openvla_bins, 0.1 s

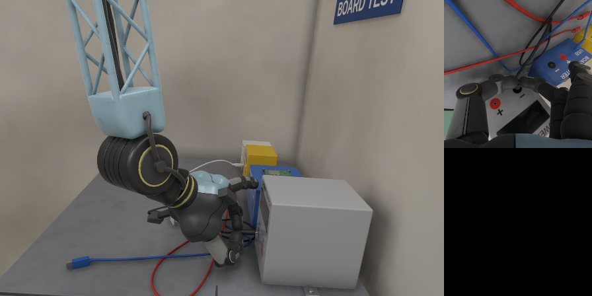R 32 162 645, 53 52 67, 4 -81 59, 1, tips 0 -13 158, 30 103 173, 0 12 160, -30 102 174. Camera 378, 7 -95 -29

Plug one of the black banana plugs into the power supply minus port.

129 128 128 128 128 128 1 128 128 128 128 128 128 128 128 128 128 127 128
